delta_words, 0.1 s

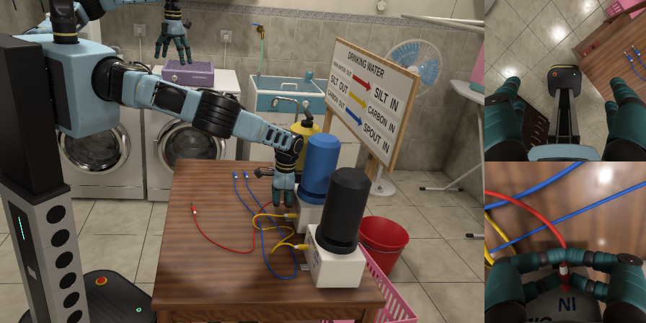R 171 628 959, 2 100 0, 3 0 100, 0, tips 19 -5 107, 19 6 107, -19 11 107, -19 -12 108. L -233 279 1367, 0 100 0, 82 0 -58, 112, tips 19 66 131, 19 -66 131, -19 -66 131, -19 66 131. Base. Camera 652, 4 45 89, 100 -8 0

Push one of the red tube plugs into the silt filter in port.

R right 1 tipaway 0t500494500i500503499m500499498r500502497 L right 3 down 1 tipaway 0 B500500500
